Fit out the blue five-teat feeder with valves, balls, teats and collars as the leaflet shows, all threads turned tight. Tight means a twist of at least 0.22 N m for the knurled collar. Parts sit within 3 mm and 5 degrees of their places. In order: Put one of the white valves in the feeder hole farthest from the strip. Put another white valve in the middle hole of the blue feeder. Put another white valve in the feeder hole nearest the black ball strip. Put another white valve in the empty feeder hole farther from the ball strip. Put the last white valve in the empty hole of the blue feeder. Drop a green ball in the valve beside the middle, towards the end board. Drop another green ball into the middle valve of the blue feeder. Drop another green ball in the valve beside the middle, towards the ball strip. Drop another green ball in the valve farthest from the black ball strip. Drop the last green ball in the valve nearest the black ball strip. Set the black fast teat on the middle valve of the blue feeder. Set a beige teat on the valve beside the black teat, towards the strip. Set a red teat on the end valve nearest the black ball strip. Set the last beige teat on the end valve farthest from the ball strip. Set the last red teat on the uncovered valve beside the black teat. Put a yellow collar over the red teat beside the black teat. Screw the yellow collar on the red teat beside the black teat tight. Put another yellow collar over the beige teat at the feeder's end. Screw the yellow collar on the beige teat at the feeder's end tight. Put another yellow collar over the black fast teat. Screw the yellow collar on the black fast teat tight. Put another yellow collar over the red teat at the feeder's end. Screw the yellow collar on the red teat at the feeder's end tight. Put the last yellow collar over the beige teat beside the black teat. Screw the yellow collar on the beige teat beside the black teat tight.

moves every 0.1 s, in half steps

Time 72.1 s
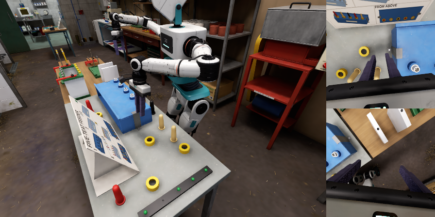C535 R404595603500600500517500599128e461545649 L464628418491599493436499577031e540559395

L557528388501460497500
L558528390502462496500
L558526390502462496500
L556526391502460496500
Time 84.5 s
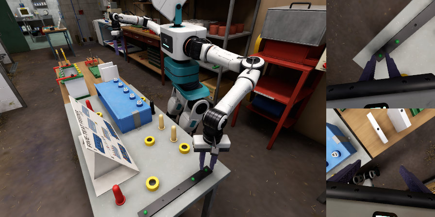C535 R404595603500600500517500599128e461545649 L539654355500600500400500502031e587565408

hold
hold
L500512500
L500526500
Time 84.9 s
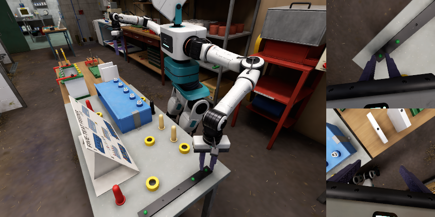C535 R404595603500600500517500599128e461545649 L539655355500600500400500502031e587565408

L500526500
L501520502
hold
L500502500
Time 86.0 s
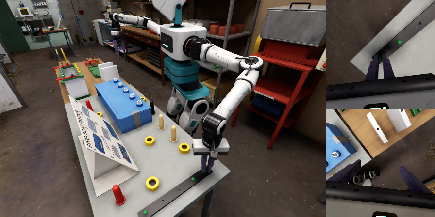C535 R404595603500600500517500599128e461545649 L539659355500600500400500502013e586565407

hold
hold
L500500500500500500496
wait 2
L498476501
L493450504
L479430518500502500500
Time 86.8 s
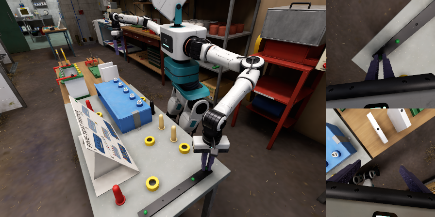C535 R404595603500600500517500599128e461545649 L538654355500600500400500502012e587565408

L457422537500504500500
L434438556502506499500e496504498
L415460571502506499500
L406472576502508499500
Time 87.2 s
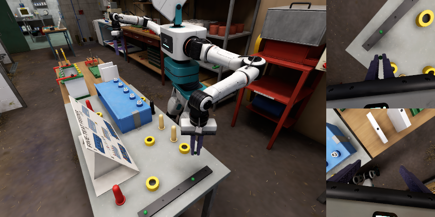C535 R404595603500600500517500599128e461545649 L525640366500600499400500506012e587565408

L409476580503508501500
L409478580503508501500
L409476580501508502500
L412476582501508502500
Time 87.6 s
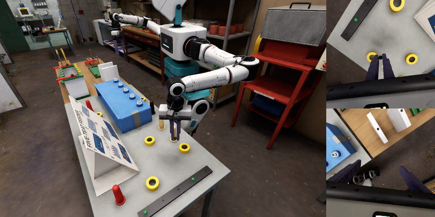C535 R404595603500600500517500599128e461545649 L505635384500600500401500512012e577563402

L415476583501508502500
L417478586502508499500
L420476591502508499500
L424476593501508502500
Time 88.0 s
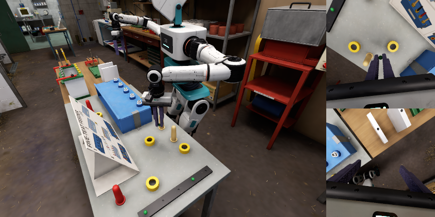C535 R404595603500600500517500599128e461545649 L486630403501600500402501518012e561561397

L428476596501508502500e414480491
L433476600500508500500e406474494
L436476600500508500500e403476500
L440478603503506501500e401480509
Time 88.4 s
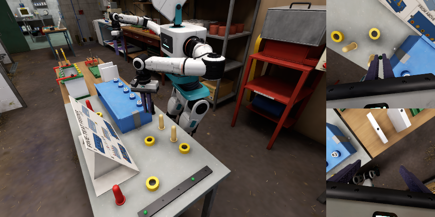C535 R404595603500600500517500599128e461545649 L471624424501600499403501524012e540556395

L441476604501506502500e403478515
L445478607501508502500
L448478609503508501500
L448476609503506501500
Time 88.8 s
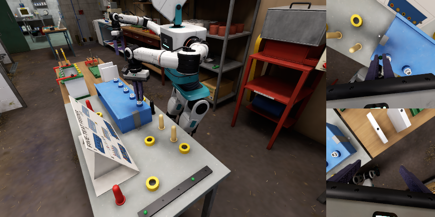C535 R404595603500600500517500599128e460545649 L459619448500600500404501529012e517551401

L448478609501508502500
L450478608501508502500e406476560
L452482604500506500500
L459504585501506502500
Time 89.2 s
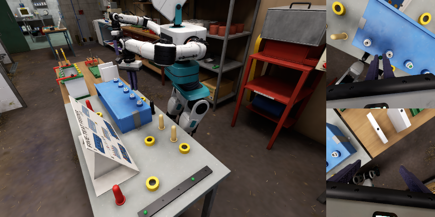C535 R404595603500600500517500599128e460545649 L448615471501600499406501534012e496547414

L470530562
L483540532
L495536510
L499522503500502500500
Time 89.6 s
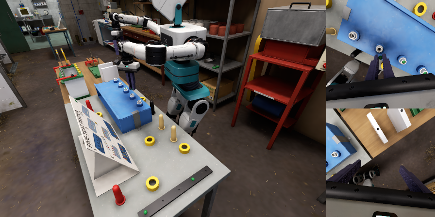C535 R404595603500600500517500599128e461545649 L444622480500600500406500535012e489550420

hold
hold
hold
L498500485
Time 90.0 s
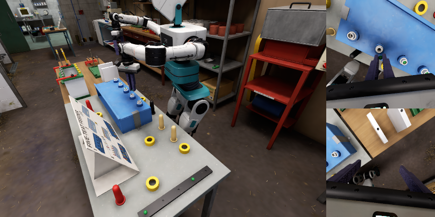C535 R404595603500600500517500599128e461545649 L444623480500600500407500536012e488550420

L493504474
L493510474
L495514482
L497514492
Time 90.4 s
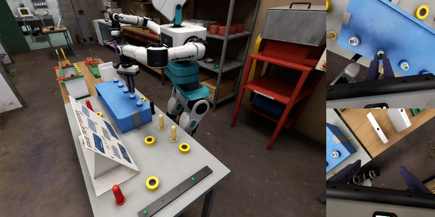C535 R404595603500600500517500599128e461545649 L443625475500600500407500536012e491552418

L499514498
hold
hold
hold
L500500500500500500510
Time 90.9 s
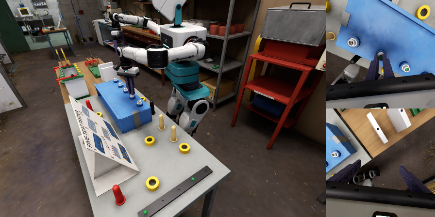C535 R404595603500600500517500599128e461545649 L443626475500600500407500536012e490553418

hold
hold
hold
hold
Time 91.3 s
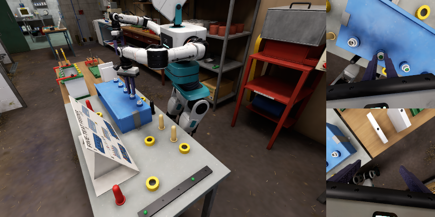C535 R404595603500600500517500599128e461545649 L443626475500600500407500536022e490553418

hold
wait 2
L502476499
L504454491500500500509
L508456457497500502500
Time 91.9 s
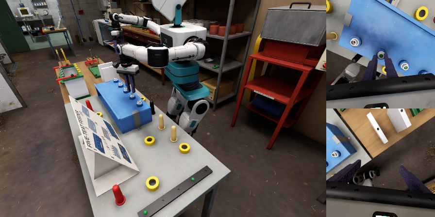C535 R404595603500600500517500599128e461545649 L443621474500600500407500536022e491550417

L516472417492500503500
L521496392490500504500
L523512383490500504500e574504448
L523520381489500502500e574504455
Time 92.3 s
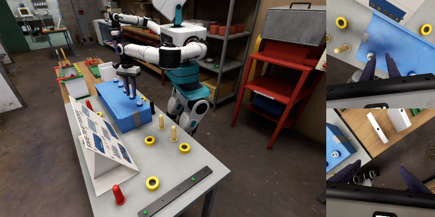C535 R404595603500600500517500599128e461545649 L447619453497600494407500536031e505550407

L522520379488500503500
L524522378489500505500
L524520378489500505500
L524520378488500503500
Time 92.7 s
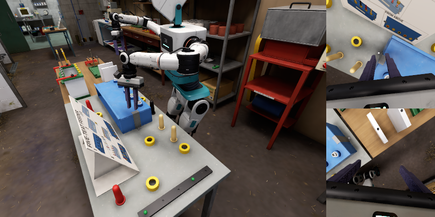C535 R404595603500600500517500599128e461545649 L452624426494599486407499536031e522553399

L523520381488500503500
L523520381489498505500
L522520379489498505500e560508490
L522520379488500503500
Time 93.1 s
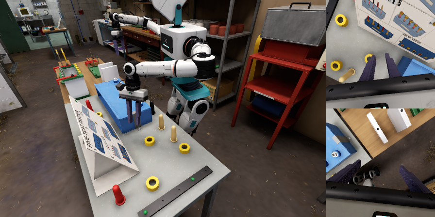C535 R404595603500600500517500599128e461545649 L458629400491597478407500536031e536556396

L523518381488500503500
L523518381489500505500
L522518379489500505500
L524520378489500505500
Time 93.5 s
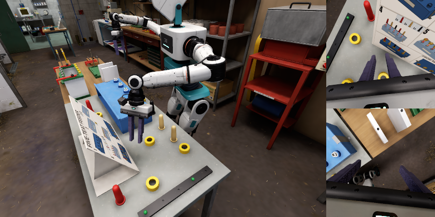C535 R404595603500600500517500599128e461545649 L463633373489595471407500536031e545559395

L525520380489500505500
L523518381489500505500
L522518382489500505500e501504502
L521518380487500506500e494502499
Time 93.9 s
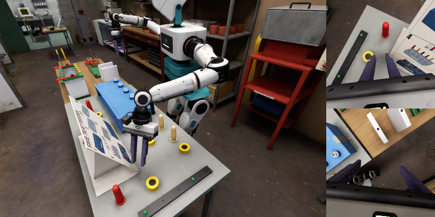C535 R404595603500600500517500599128e461545649 L468637347486592464407500536031e548561395

L521520380486500504500e485506498
L522520382489500505500e474510500
L519522388489500505500
L515536412490500504500
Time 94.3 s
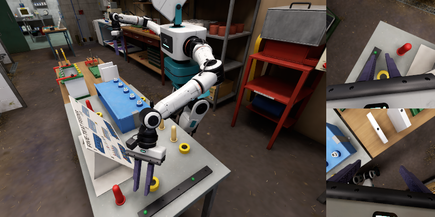C535 R404595603500600500517500599128e461545649 L474641321483588456407500536031e542563395

L507552441492500503500
L501550468
L496540490
L496522500
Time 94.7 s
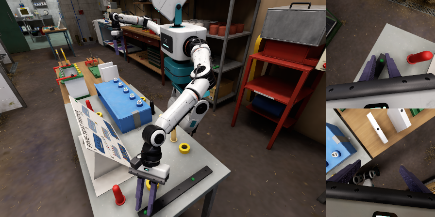C535 R404595603500600500517500599128e461545649 L475651312482587453407501536031e535568396

hold
hold
hold
hold
L501512502
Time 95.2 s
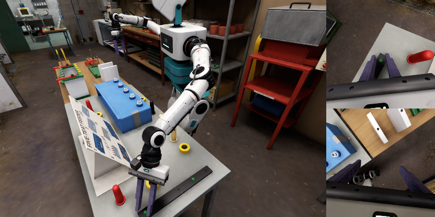C535 R404595603500600500517500599128e461545649 L475652312482587453407500536031e534569396

L503524501
L503528501
L500520500
L500510500
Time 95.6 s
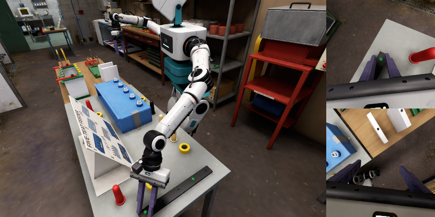C535 R404595603500600500517500599128e461545649 L475657312482587453407500536031e533571397

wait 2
L500500500500500500478
hold
L500502500
hold
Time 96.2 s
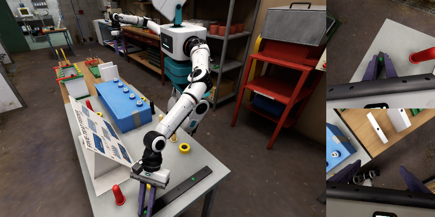C535 R404595603500600500517500599128e461545649 L475658312482587453407500536013e533571397

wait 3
L500500500500500500496
hold
hold
L500474500
L499446503
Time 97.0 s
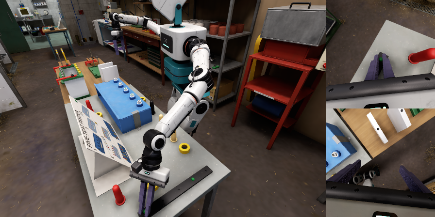C535 R404595602500600500517500599128e461545649 L475654312482586453407501536012e534570396

L497416514
L492400529
L484400553502510499500
L473414577502520499500
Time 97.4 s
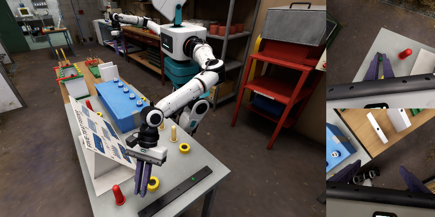C535 R404595603500600500517500599128e460545649 L472634321480587454409501541012e544562395

L465440598501528502500
L461462613501532502500
L458480620502534499500
L457492622502532499500
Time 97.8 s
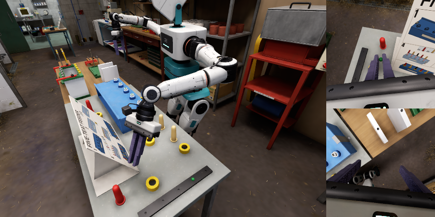C535 R404595603500600500517500599128e461545649 L464626345470586459421501561012e555560396

L458498624502532499500
L458498624502532499500
Re499500498 L458496624503530501500e494492499
L458496624503530501500
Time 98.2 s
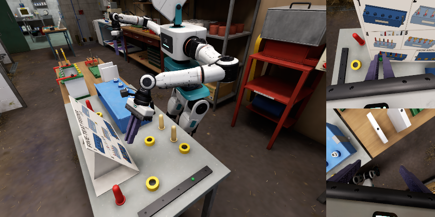C535 R404595603500600500517500599128e461545649 L455624372461586467436500577012e556560396

L460494623502530499500
L460498623502532499500
L458496624502532499500
L461494625502530499500
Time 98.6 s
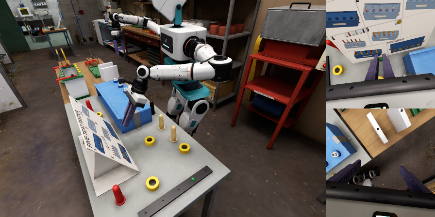C535 R404595603500600500517500599128e461545649 L446623399456587477456501590012e550559395

L461494622500530500500e450486499
L461494622501530502500e440484503
L460494623503530501500e432488505
L461494625502532499500e427488509
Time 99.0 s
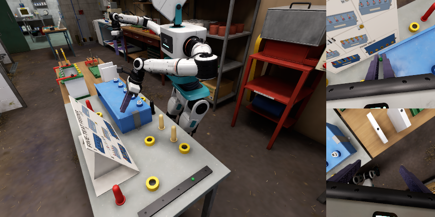C535 R404595603500600500517500599128e461545649 L437622426452587488477500597012e537556396

L461494622500532500500e421488515
L461494622501530502500e420484520
L463494624503530501500
L463494624502530499500
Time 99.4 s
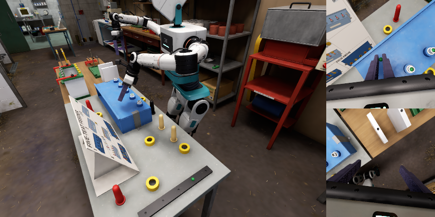C535 R404595603500600500517500599128e461545649 L429621453450587500500500600012e518553400

L463494624500530500500
L461494622501530502500e418492545
L463492621501532502500e420490553
L464492622501532502500e423494558
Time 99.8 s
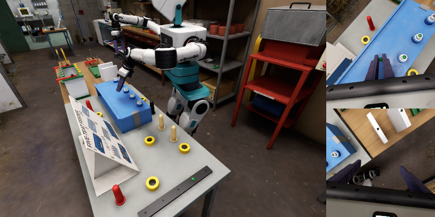C535 R404595603500600500517500599128e461545649 L421619480452587511524501597012e499551411

L464494622501530502500e427496563
L464494622500530500500
L464492622500530500500
L466494621503530501500
